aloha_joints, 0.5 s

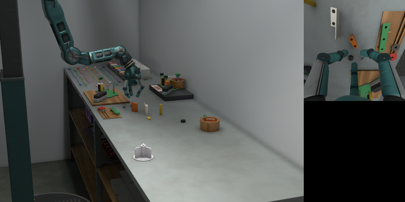R joints -7 11 86 -25 -65 -138, 500 13 890, 0 1 -100, -87 50 0, 37, tips 0 -27 153, 23 13 152, -23 13 153. Torso joints 820. Base. Camera -117 -2298 1526, 29 92 -27, 95 -30 0
[-0.130, 0.189, 1.497, -0.439, -1.140, -2.411, 0.25, 0.000, -0.027, 0.153, 0.023, 0.013, 0.152, -0.023, 0.013, 0.153, 0.820, 0.000, 0.000, 0.000]

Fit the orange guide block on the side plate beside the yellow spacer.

[-0.068, 0.214, 1.406, -0.460, -1.079, -2.378, 0.25, 0.000, -0.028, 0.153, 0.024, 0.013, 0.152, -0.023, 0.014, 0.153, 0.820, 0.000, 0.000, 0.000]
